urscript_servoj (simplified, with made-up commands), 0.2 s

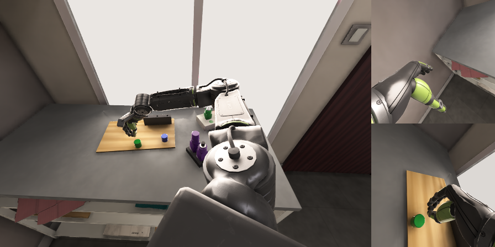R joints 70 73 -83 97 61 -46 37, 522 -408 60, 0 0 -100, 100 -4 0, 8, tips 14 35 124, 24 56 126, 7 59 125, -10 41 60, -22 41 54. L joints 67 18 -40 93 33 -105 40, 580 111 232, 0 0 -100, -100 0 0, 96, tips 15 12 123, 21 -106 124, 4 -106 125, -13 -107 122, -28 -104 102. Torso joints 373. Base. Head -63 41. Camera 62 -77 570, 35 -67 -66, -89 -46 0
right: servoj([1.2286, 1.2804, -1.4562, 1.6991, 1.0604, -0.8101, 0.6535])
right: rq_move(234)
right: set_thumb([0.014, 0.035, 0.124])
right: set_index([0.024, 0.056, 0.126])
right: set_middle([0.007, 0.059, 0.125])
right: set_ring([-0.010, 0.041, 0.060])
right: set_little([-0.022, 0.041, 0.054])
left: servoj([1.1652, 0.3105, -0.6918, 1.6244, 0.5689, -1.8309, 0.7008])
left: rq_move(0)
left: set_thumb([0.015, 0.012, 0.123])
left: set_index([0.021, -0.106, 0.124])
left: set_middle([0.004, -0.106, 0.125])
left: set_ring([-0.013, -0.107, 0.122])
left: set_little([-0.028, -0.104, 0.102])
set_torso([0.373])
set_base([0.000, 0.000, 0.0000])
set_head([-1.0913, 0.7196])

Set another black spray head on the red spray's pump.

right: servoj([1.2010, 1.4147, -1.4323, 1.8099, 0.9456, -0.8945, 0.9201])
right: rq_move(255)
right: set_thumb([0.015, 0.042, 0.122])
right: set_index([0.023, 0.051, 0.125])
right: set_middle([0.007, 0.056, 0.124])
right: set_little([-0.021, 0.041, 0.054])
left: servoj([1.1650, 0.3109, -0.6917, 1.6216, 0.5687, -1.8285, 0.6991])
set_head([-1.0899, 0.7195])
